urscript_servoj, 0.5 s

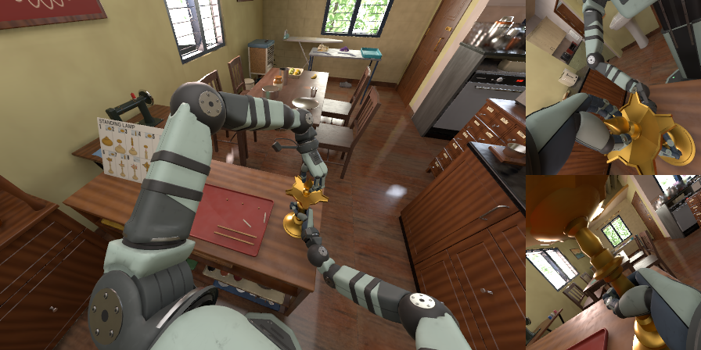R joints 62 5 54 72 -52 26 -19, 523 161 955, 17 98 -2, 98 -17 2, 0, tips 12 40 102, 17 43 106, 4 37 103, -10 38 102. L joints 129 19 25 78 -10 -68 -98, 515 118 1116, 0 1 -100, 39 92 1, 26, tips 13 -17 105, 21 -57 106, 5 -56 106, -9 -34 55. Torso joints 814. Base. Head 33 46. Camera 123 44 1548, 58 37 -72, 54 -84 0
servoj([1.0879, 0.0871, 0.9374, 1.2488, -0.9059, 0.4461, -0.3269]) # right
rq_move(255) # right
set_thumb([0.012, 0.040, 0.102]) # right
set_index([0.017, 0.043, 0.106]) # right
set_middle([0.004, 0.037, 0.103]) # right
set_ring([-0.010, 0.038, 0.102]) # right
servoj([2.2588, 0.3273, 0.4445, 1.3602, -0.1712, -1.1902, -1.7046]) # left
rq_move(171) # left
set_thumb([0.013, -0.017, 0.105]) # left
set_index([0.021, -0.057, 0.106]) # left
set_middle([0.005, -0.056, 0.106]) # left
set_ring([-0.009, -0.034, 0.055]) # left
set_torso([0.814])
set_base([0.000, 0.000, 0.0000])
set_head([0.5697, 0.8026])

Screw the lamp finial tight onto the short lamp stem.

servoj([1.0890, 0.0878, 0.9370, 1.2469, -0.9037, 0.4421, -0.3231]) # right
set_thumb([0.015, 0.053, 0.095]) # right
set_index([0.016, 0.029, 0.099]) # right
set_middle([0.004, 0.035, 0.102]) # right
servoj([2.2376, 0.3065, 0.4416, 1.3184, -0.1976, -1.2496, -1.7430]) # left
rq_move(231) # left
set_thumb([0.015, -0.043, 0.097]) # left
set_index([0.018, -0.041, 0.102]) # left
set_middle([0.005, -0.045, 0.101]) # left
set_ring([-0.009, -0.034, 0.051]) # left
set_base([0.000, 0.000, 0.0001])
